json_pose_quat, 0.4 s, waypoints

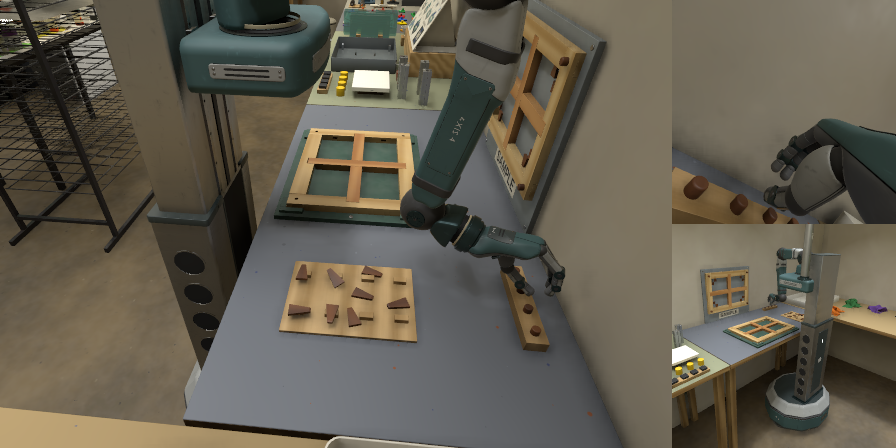R 544 -182 863, 55 -23 -80, 74 -31 60, 17, tips 14 29 125, 23 61 125, 7 62 125. Base. Camera 249 -693 1366, -8 78 -62, 99 11 1
{"arm": {"position": [0.544, -0.182, 0.863], "rotation": [0.262, 0.788, 0.528, 0.177], "gripper": 0.017, "thumb": [0.014, 0.029, 0.125], "index": [0.023, 0.061, 0.125], "middle": [0.007, 0.062, 0.125]}, "base": [0.000, 0.000, 0.000]}

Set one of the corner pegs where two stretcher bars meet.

{"arm": {"position": [0.543, -0.195, 0.882], "rotation": [0.214, 0.810, 0.527, 0.142], "gripper": 0.028, "thumb": [0.016, 0.025, 0.124], "index": [0.023, 0.068, 0.126], "middle": [0.007, 0.068, 0.125]}}
